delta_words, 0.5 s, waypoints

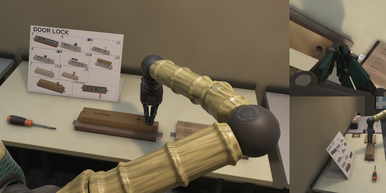R 58 825 932, 0 100 2, 100 0 3, 7. Base. Camera 910, 3 62 79, 100 -5 0

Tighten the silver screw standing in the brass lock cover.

R right 10 up 1 near 5 tipaway 1 cw 57 close 7
